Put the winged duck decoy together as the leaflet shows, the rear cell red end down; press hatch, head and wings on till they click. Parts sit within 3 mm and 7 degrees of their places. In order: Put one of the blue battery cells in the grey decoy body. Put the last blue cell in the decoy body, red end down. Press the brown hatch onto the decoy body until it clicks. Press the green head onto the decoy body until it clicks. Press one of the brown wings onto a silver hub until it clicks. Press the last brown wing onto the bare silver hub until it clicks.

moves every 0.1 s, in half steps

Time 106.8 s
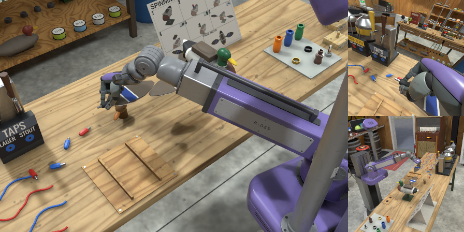C545 R448706473471592474434500575000t516538622i517562622m507532570r492529564l483531556e506667458

R565470584500500497500
R568472583
R572476581501500498500
R573480580500502497500
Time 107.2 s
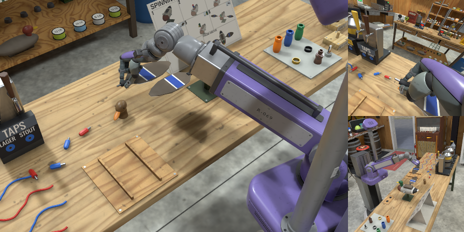C545 R462700490472592474434501575000t517538622i517562622m507532570r492529564l483531556e517662472

R573482580
R574482581
R577484578502502497500
R580486577
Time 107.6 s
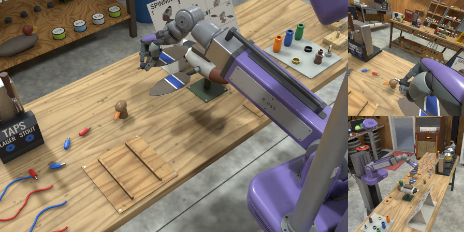C545 R477697507473593474434502575000t517538622i517562622m507532570r492529564l483531556e530659486

R579490574
R579492574501502498500
R582494574
R583498572502502497500
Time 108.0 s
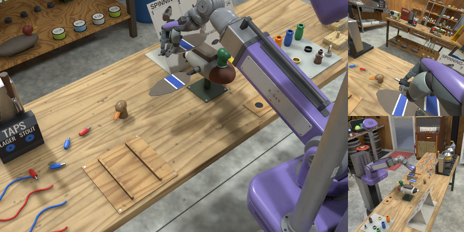C545 R494695523473593475435502576000t517538622i517562622m507532570r492529564l483531556e542658498

R584504571
R584508568501502498500
R584512568
R587516568501504498500
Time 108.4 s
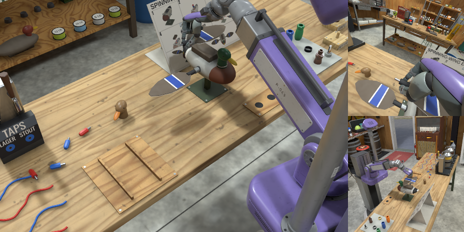C545 R512697538474593475436502577000t517538622i517562622m507532570r492529564l483531556e556659510

R586520565
R586522562501504498500
R589526562t504519492
R587530560501504498500
